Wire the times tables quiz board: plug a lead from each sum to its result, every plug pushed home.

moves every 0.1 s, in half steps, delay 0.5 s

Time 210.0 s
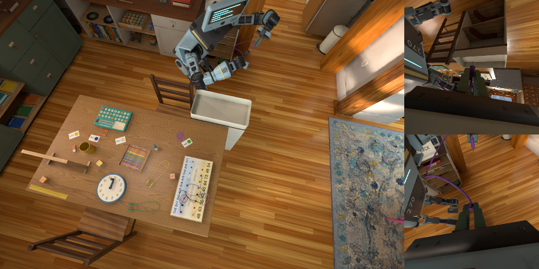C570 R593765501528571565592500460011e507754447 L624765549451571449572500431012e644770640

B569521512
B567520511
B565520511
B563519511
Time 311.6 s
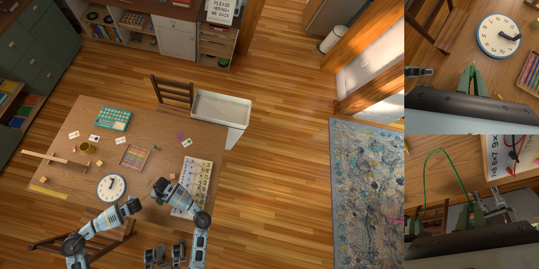C570 R442806238489587452598500478011e510769219 L386813237454589500501500600012e350750195

R583442491538460508500 L611434509499498464500
R592462489536460509500 L623454510500498466500
R598482487536460512500 L630470512502498465500
R597506485536460515500 L632486513501498463500e566512513
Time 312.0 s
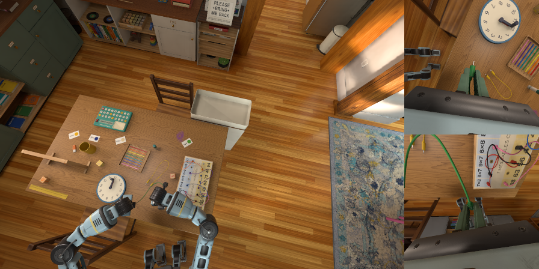C570 R454786237502598478600500508011e518748214 L398789238479598500499500600012e349741191

R589526486534462519500 L632496513501498463500e563516510
R578548487532462520500 L630514512502498465500
R566566489531460521500 L625532513502496465500
R552580491529460525500 L614554512502496465500
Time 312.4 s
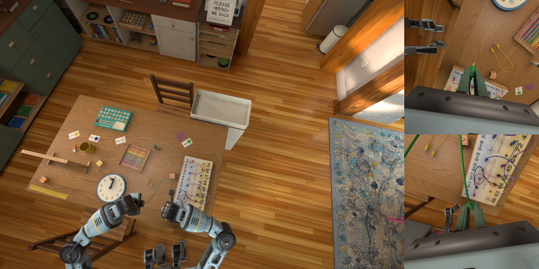C570 R472775235497600506593500537011e538743204 L423776241505600500498500600012e360738193

R538590492526462528500 L601574510503498463500
R525592495524462529500 L584592508502498462500e501576520
R515588496523464528500 L569604508501498463500
R510586497518470524500 L549614509502498465500
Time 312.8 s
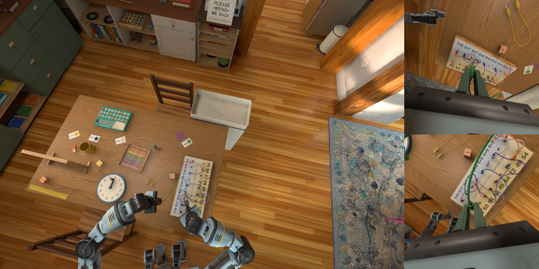C570 R490783233479594527578500562011e564755186 L451777243531595501496500600012e374742196

R507586499514476520500 L535618505503498469500
R506586501507486512500 L523618502503498479500
R504584499504494505500 L514610501501500489500e499572496
R502572499501498502500 L506590501501500494500e505552496
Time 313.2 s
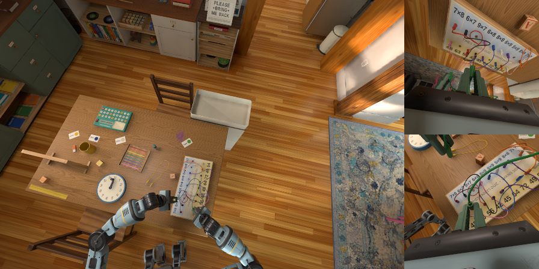C570 R498802231451581533557501582011e578769161 L472793246555584503494501600012e380756199

R502554499 L500568500e502534496
R502530499 L497538500e500520497
L500514500
L500500500
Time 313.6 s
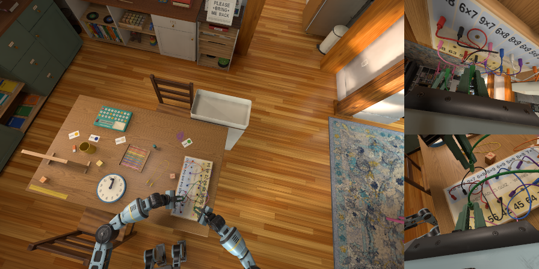C570 R499820230437571531545501589011e580772152 L479817247570572505493500600012e377777201

hold
hold
hold
hold
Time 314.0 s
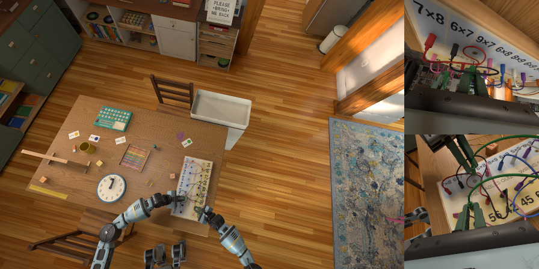C570 R499830230436571531544500590011e580773153 L479829247571570505493500600012e377785200

hold
hold
hold
hold
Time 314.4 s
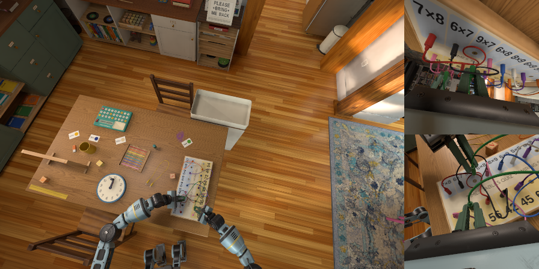C570 R500830230437571531544500590011e580773153 L480829247571571505493500600012e377786200

hold
hold
hold
hold
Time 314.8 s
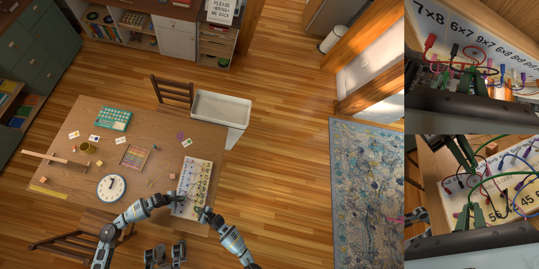C570 R500830230437571531544500590011e580773153 L480829247571571505493500600012e377785200

hold
R494508499503500503500 L499506498499500506500
R492516499504500505500 L499514498499500511500
R493520498 L499518498
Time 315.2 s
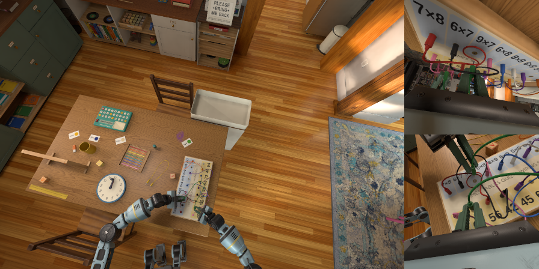C570 R500830230437571531544500590011e580773153 L479829247571571505493500600012e377785200

R497520500 L500518500501500504500
R500518500 L500518500
R500514500 L502514499500500500500
R500510500 L500512500
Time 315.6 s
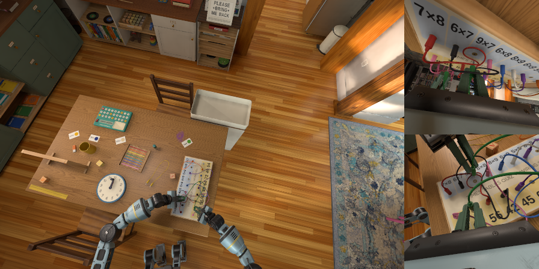C570 R499831230436570532544500590011e580773153 L479830246569572504493500600012e378785200

R500510500 L500510500
R500512500 L500512500
R500512500 L500514500
hold
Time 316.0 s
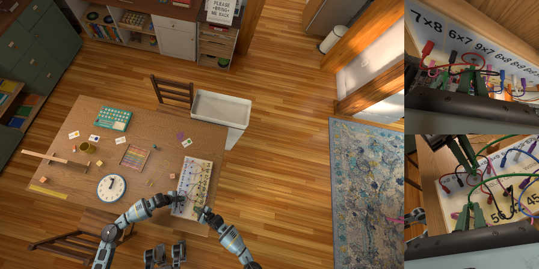C570 R498835230435569532544500590011e580774154 L479834246566575505493500600012e380786200

hold
hold
hold
hold
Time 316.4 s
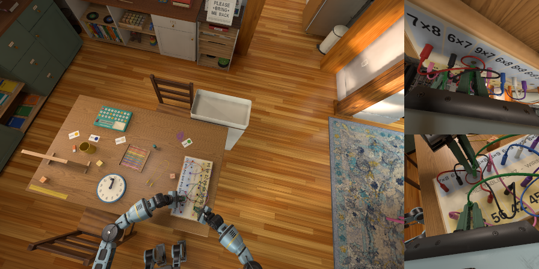C570 R498837230435569532544500590009e580774155 L479836246567574505493500600012e380787200

R500506500 L498512501
R503510500 L498518501
R503514500 L497522500
R504514499 L497528500
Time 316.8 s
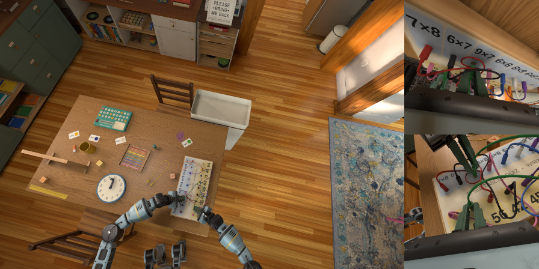C570 R498837230435569532544500590011e580774155 L479836246567574504493500600012e380788199

R504516499 L497534500
R504518499 L497536500
L497530500
hold
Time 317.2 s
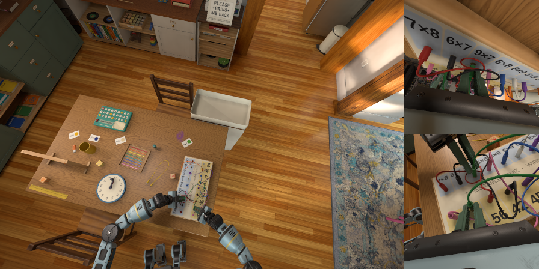C570 R498838230435568533544500590011e580775155 L479837246568574505493500600012e380788199

hold
hold
R503520500 L497534500
R503526500 L497540500
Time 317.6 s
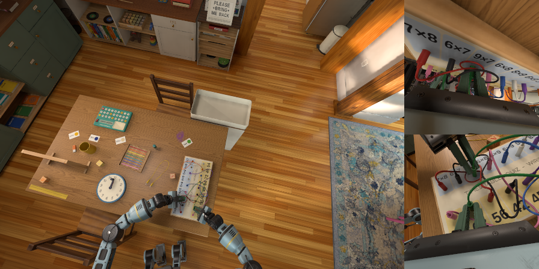C570 R498839230434568533544499590011e580775156 L479838246569572505493499600012e379790199

R503526500 L497540500
hold
hold
hold
hold
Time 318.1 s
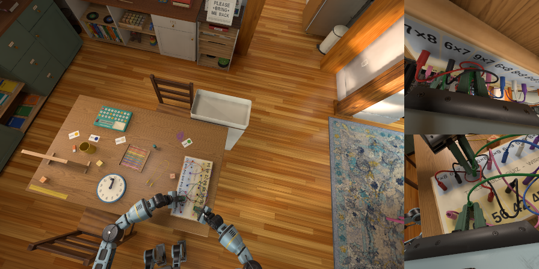C570 R498839230434568533544499590011e579775156 L479839246569572505493499600012e379791199

R503508500 L497516500
R503498500 L497500500
R503494500 L497496500
L497494500
hold
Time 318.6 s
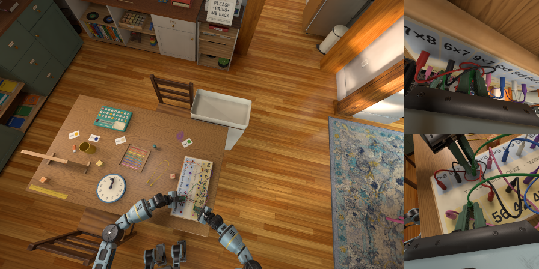C570 R498840230434567534545499590011e579775156 L479839246569572505493499600012e379791199

hold
hold
R503496500
R503498500503500500510
